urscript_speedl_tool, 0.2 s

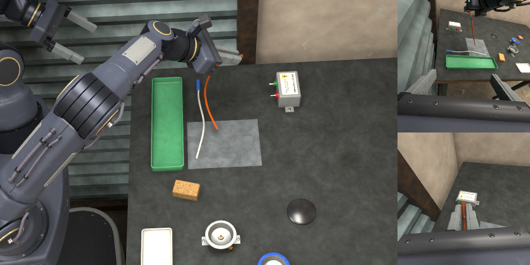R 41 1180 1032, 78 56 27, 32 0 -95, 9. L -317 1179 1087, 82 53 -20, -15 -14 -98, 110. Camera 1376, -3 82 57, 100 4 0

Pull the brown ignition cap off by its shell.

speedl(in_tool([-0.039, -0.007, -0.196, 0.61, -0.07, -0.41]), a=5) # right
rq_move(255) # right
speedl(in_tool([0.000, 0.000, 0.000, 0.00, 0.00, 0.00]), a=5) # left
rq_move(0) # left
